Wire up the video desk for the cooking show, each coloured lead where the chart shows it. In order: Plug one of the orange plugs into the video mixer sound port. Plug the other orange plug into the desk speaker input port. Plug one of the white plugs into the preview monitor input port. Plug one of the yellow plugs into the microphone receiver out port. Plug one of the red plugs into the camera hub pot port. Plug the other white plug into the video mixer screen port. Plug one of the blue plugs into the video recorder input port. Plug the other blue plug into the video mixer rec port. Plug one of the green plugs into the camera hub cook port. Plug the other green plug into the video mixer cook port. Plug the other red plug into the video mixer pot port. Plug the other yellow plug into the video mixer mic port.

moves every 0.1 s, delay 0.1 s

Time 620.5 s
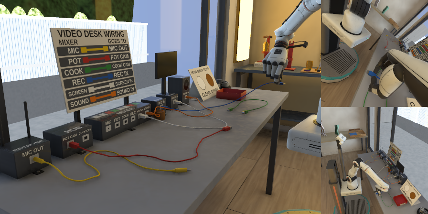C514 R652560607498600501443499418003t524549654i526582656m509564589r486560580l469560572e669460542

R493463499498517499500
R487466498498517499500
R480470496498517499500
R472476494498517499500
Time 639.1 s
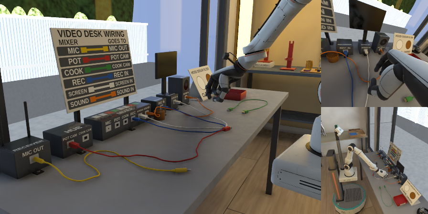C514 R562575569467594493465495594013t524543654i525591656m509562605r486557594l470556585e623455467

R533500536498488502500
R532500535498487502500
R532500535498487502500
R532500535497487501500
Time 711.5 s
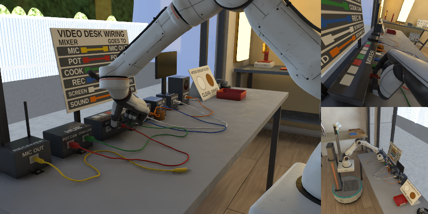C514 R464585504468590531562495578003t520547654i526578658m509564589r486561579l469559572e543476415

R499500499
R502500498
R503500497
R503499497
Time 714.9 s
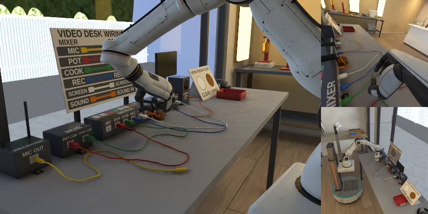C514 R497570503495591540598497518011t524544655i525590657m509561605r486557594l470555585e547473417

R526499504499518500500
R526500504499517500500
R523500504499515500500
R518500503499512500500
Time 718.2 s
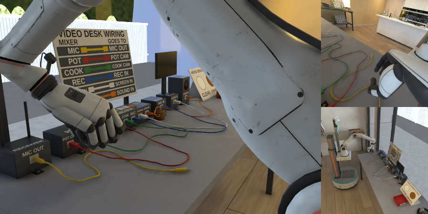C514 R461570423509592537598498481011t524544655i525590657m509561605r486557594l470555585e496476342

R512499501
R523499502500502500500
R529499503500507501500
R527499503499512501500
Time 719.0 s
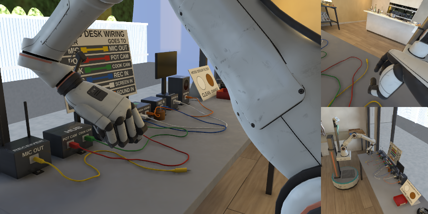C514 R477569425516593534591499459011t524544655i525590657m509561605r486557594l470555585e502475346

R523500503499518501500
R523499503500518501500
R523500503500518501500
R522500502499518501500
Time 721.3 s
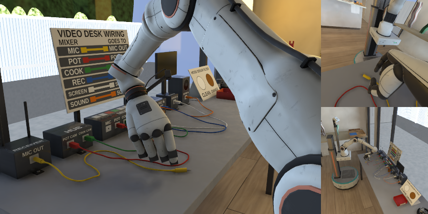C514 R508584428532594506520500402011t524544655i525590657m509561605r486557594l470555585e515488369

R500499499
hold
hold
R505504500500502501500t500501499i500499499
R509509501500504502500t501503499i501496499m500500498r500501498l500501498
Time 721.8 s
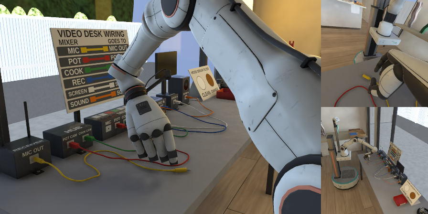C514 R508584428532594506520500402011t524544655i525590657m509561605r486557594l470555585e515488369

R512513501500506503500t500501500i500499500m500501500r500500499l500501500
R511515501500506503500t500503499i500496499m500500498r500500498l500500498
R509514501500504502500t500499501i500501501m500500501r500500501l500499501
R505512500
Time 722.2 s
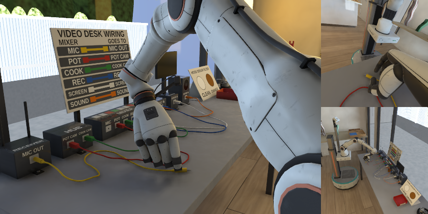C514 R512590428530595504513500401008t524546654i525588656m509562604r486557593l470556584e518489371

R502509499t500498501
R501507499
hold
R501501499
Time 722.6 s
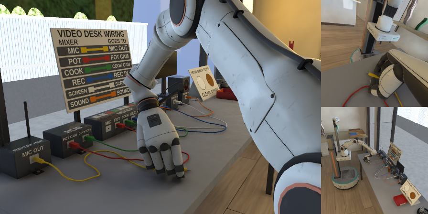C514 R513594429529596503511500401009t525545654i525589657m509561605r486557594l469555584e519491373

Ri499500500
hold
Rt500503500i500497500
R500501499t500505500i501495500
hold
Ri500496501
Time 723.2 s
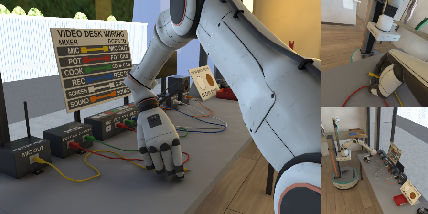C514 R513594429529596504511500401004t525548654i526586656m509561605r486557594l469555584e519491373

Ri500496501
Rt499502501i500495501
Rt499503500i500495500
Rt500503500i501495500
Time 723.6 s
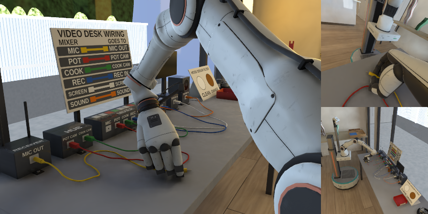C514 R513594429529596504511500401000t525550654i526580657m509561605r486557594l469555584e519491373

Rt500502499i500497498
Rt501509496i502491495m500500497r500500497l501501497
Rt502516492i503485490m500500495r500500496l501501496
Rt502518491i503483490r500500496
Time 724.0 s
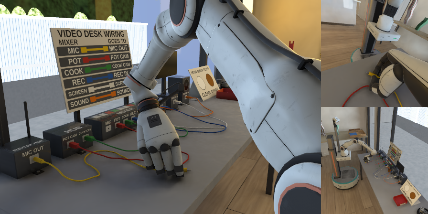C514 R513594429529596504511500401000t525552653i526578656m509561603r486557592l470556583e519491373

Rt502518492i503483491m500500495r500500496l501501496
Rm500500496r500500496
Rm500500496r500501496l501501497
Rt503518490m500500496r500501496l500501497
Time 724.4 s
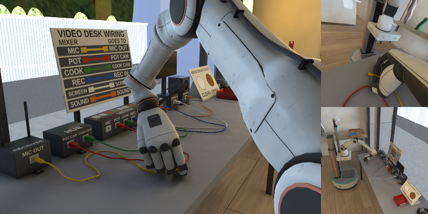C514 R513594429529596504511500401000t524553654i530577656m509562597r486557587l470557578e519490373

Rt504518490m500500496r500501496l500501497
R500499499m500500496r499501496l500501497
R500489499m500501496r499501497l500501497
R500478499501499500500
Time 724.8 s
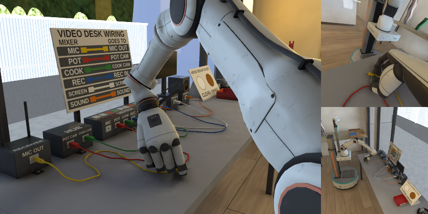C514 R513594429529596503511500401000t524553654i529577656m509562592r486558582l470558574e519490373

R501468499501493500500t504515493i500487493m500502498r500502498l500501498
R501466498500488499500t503510495i499491495m500502497r500502497l500501498
R500467497500485499500i499492496m500502498r500502498
R500468496501483499500t503512494i500490495r499502499
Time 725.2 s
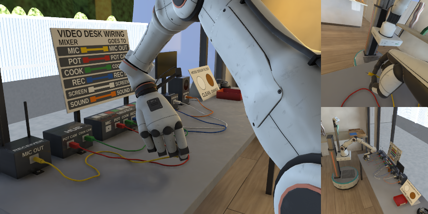C514 R513581428528596508524501403000t525552654i528577656m509564588r486560579l469560571e519484368

R501470493501482498500t503514493i502488493m500500501l500500501
R501472488501482498500t503516492i502486492
R501477482500482498500t503518491i502484491
R502482477500482498500t503519490i502483490
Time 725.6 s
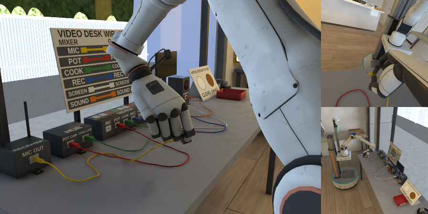C514 R513569425525595517549503413000t526553654i527577656m509564589r485562579l468560572e519474357

R501488473500482498500t503520490i503482490
R499493470500482498500i502481489
R496497469500482498500
R493498471500483498500
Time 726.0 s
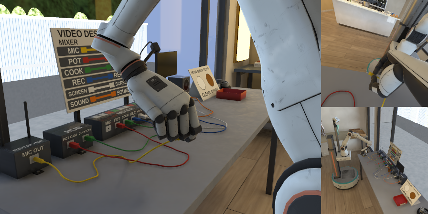C514 R513565414521595525571502430000t525553654i526577657m509564589r485562579l468560572e522463342

R489498473500483498500
R485499475500483498500
R481499477500483499500
R479499480500483500500
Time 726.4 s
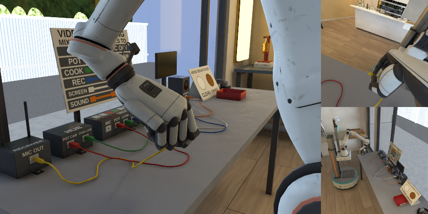C514 R507565403516594531587501452000t525553654i526577657m509564589r485562579l468560572e524457329

R477499484501482500500
R475500488501482499500
R478500491500485500500
R483499495500489500500
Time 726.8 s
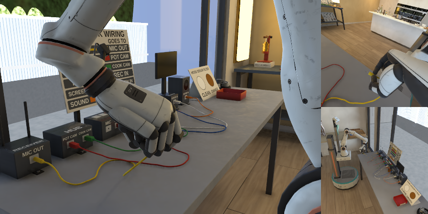C514 R496565397509593536597500477000t525553654i526577657m509564589r485562579l468560572e525455321

R491499498500494501500
Rt503518491i504483490
Rt503513493i503487492m500500499l501500499
Rt502509495i502491495r500501498
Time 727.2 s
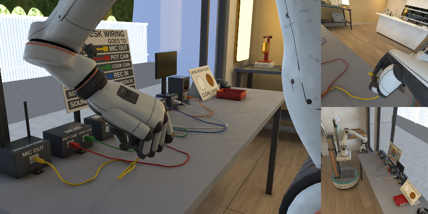C514 R492565396505593537599501484000t525553654i526577657m509564589r485562579l468560572e525455319

Rt502509496r500500499
Rl501500500
R501499501m500500501l501500501
hold
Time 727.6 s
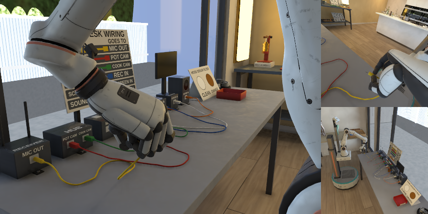C514 R492565396505593536599501484000t526553655i526577657m509564588r485561578l469560571e525455319

hold
R501500500
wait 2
B501497500
B502490500
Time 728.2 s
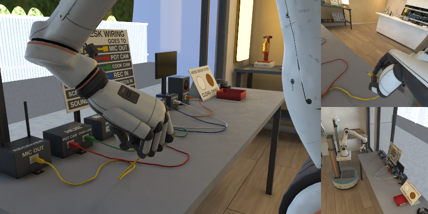C514 R493565396505593536599501484000t526553655i526577657m509564589r485561579l469560571e525455319

B504480500
B506469500
B508459500
B509451499
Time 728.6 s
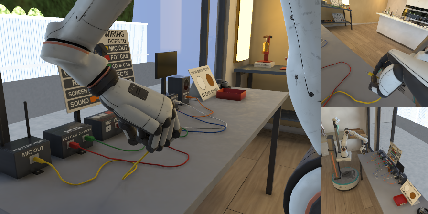C514 R498565405505593537599501484000t526553655i526577657m509564589r485561579l469560571e529455327

B510444499
B512439500
B512436500
B512435499
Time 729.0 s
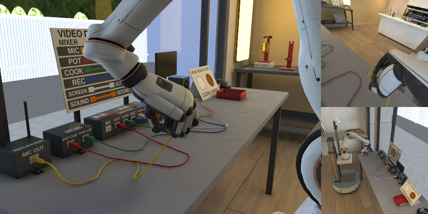C514 R511565427505593537599501484000t526552655i526577657m509564589r485561579l469560571e542455347

B512435499
B512438500
B512442500
B510449499
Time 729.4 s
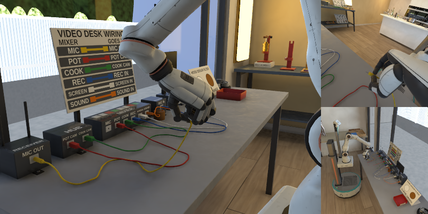C514 R526565451505593536599501484000t526552655i526577657m509564589r485561579l469560571e557455372

B508456499
B507465500
B505475500
B503486500
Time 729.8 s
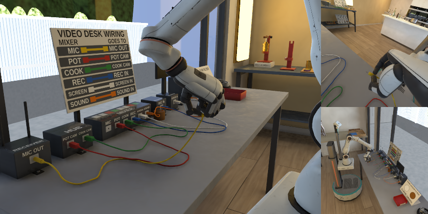C514 R536565467505593536599501484000t526552655i526577657m509564589r485561579l469560571e567455389

hold
hold
R500499498501500499500
hold
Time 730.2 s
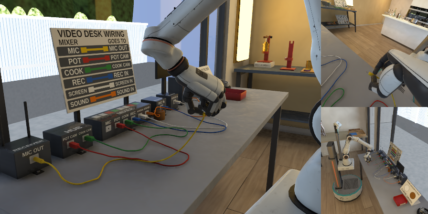C514 R537565469505593536599501484000t526552655i526577657m509564589r485561579l469560571e569455392

R501500500500500500500
hold
hold
R490499502
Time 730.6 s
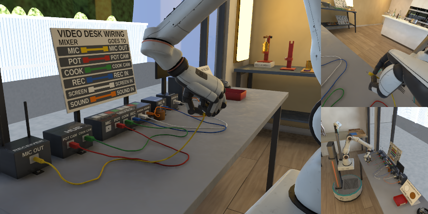C514 R537565469506593537599500484000t526552655i526577657m509564589r485561579l469560571e569455392

R479499505500498500500
R472500507501493500500
R471500507501488500500t501511494r500500501
R473500506501484500500t502513493i502489494
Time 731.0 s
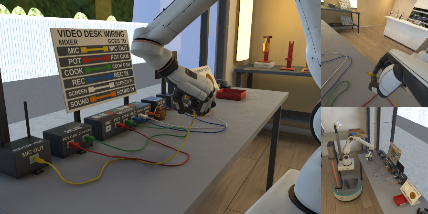C514 R528565471503593538600500490000t526552655i526577657m509564589r485561579l469560571e564457394

R474499507501481501500t502515492i502487492
R476499506501481501500t502517491i503485491
R476499506501481501500t503519490i504484490
R476499506502481501500t503520489i504482489
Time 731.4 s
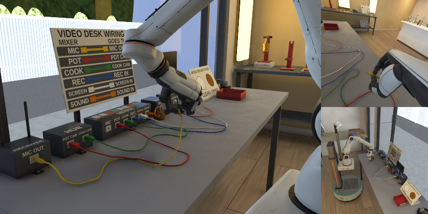C514 R515565474494592538599500517000t526553655i528577657m509564589r486561580l469560572e562457393

R476499506502482501500r500500499
R476499507501482501500i504482489
R476499507501481502500
R476499507501481502500
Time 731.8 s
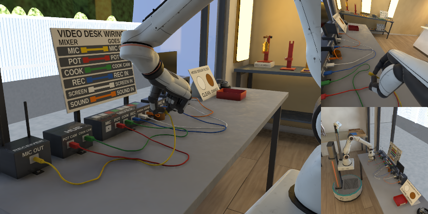C514 R504565477483592536590499543000t525553655i526577657m509564589r486561579l469560572e562457391

R476499506501481501500
R476499507501482501500
R476499507502482502500
R476501507502481502500
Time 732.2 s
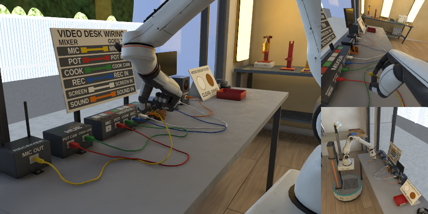C514 R492565480473591532575499566000t525553655i526577657m509564589r486561579l469560572e563456391

R477502507501481502500
R477503508501481502500
R477505508501482502500
R479510508501482502500
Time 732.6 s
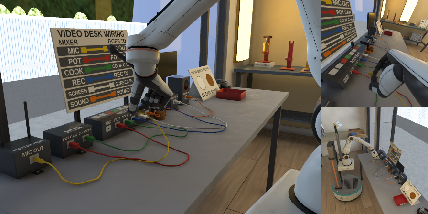C514 R481566483464590524553499585000t525553655i526577657m509564589r486561579l469560572e564456392

R481514507500482502500
R485518507499484502500
R489520506500487502500
R494521504500493502500
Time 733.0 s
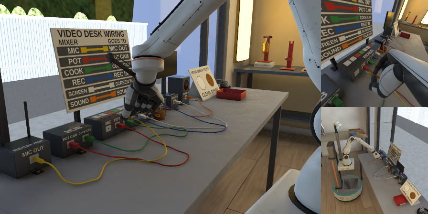C514 R472573486458590513530500595000t525553655i526577657m509564589r486561579l469560572e561458396

R497518502
R500510501500500501500
R501503500t503519490i504483490
Rt502514492i503487493m500500499r500501499
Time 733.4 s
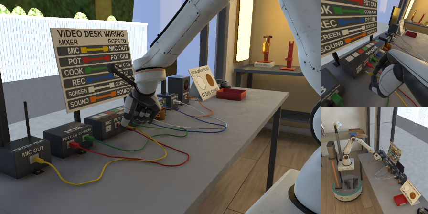C514 R470580487456589511526501597000t525553655i526577657m509564589r486561579l469560572e558460399

Rt502510495i502492496l500500499
Rt501510495
R498501500501503497500l501500500
R495504500501507494500m500500501
